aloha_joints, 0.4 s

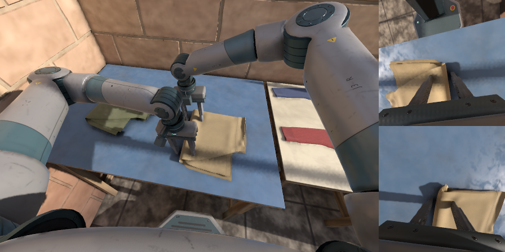R joints 100 1 -118 85 -77 74 85, 586 31 24, -2 -17 -98, -11 -98 18, 59. L joints 78 31 -92 132 76 -81 95, 409 53 23, -2 -17 -99, 12 98 -17, 58. Torso joints 645. Base. Head 6 53. Camera 130 9 562, 60 6 -80, 10 -100 0
[1.362, 0.542, -1.600, 2.312, 1.329, -1.421, 1.653, 0.45, 1.749, 0.019, -2.055, 1.490, -1.351, 1.290, 1.492, 0.46, 0.645, 0.000, 0.000, 0.000, 0.099, 0.918]

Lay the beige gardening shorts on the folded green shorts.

[1.356, 0.541, -1.603, 2.309, 1.322, -1.418, 1.652, 0.45, 1.745, 0.018, -2.057, 1.487, -1.353, 1.289, 1.491, 0.46, 0.645, 0.000, 0.000, 0.000, 0.098, 0.918]
